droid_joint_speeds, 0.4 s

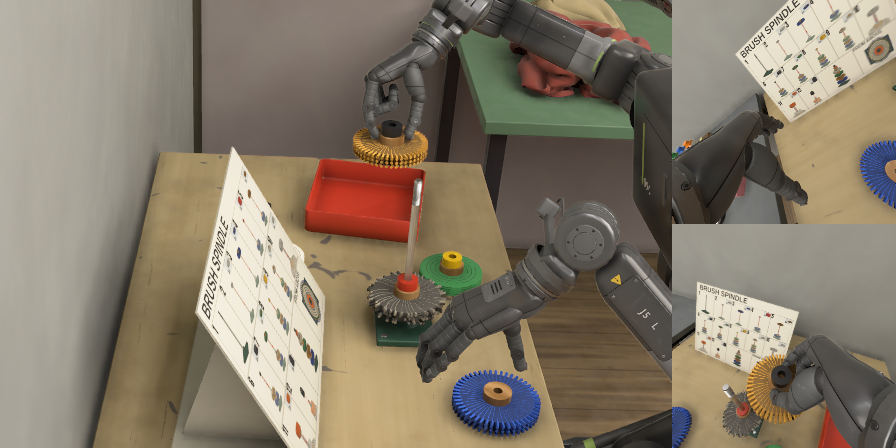R joints 114 36 -76 107 -102 72 -95, 525 -17 291, 0 50 -87, 100 0 0, 21, tips 15 22 124, 15 71 125, 6 45 63, -10 42 56, -22 41 51. L joints 41 69 1 118 69 -95 26, 453 401 185, 0 0 -100, -100 0 0, 96, tips 15 12 123, 21 -106 124, 4 -106 125, -13 -107 122, -28 -104 102. Torso joints 175. Base. Camera 724 1479 1027, -7 -85 -51, -100 5 6

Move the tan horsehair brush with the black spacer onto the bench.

[-0.42, 0.27, -0.24, 0.22, -0.43, -0.40, 0.02, 0.94, 0.000, 0.000, 0.000, 0.000, 0.000, 0.000, 0.000, 0.000, 0.000, 0.000, 0.000, 0.000, 0.000, 0.000, 0.000, 0.00, 0.00, 0.00, 0.00, 0.00, 0.00, 0.00, 0.00, 0.000, 0.000, 0.000, 0.000, 0.000, 0.000, 0.000, 0.000, 0.000, 0.000, 0.000, 0.000, 0.000, 0.000, 0.000, 0.001, 0.000, 0.000, 0.000]
